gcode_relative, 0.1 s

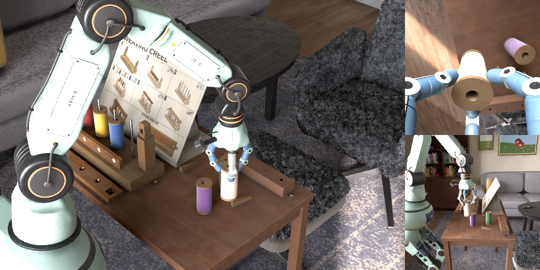R 386 -170 222, 1 0 -100, 63 78 0, 39, tips 0 -28 146, 24 14 146, -23 13 146. Base. Camera -518 -1058 1229, 55 60 -58, 74 -68 0

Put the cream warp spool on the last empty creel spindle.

G91 G1 X-0.4 Y19.4 Z13.5 A0.0 B0.0 C0.0 S23.8
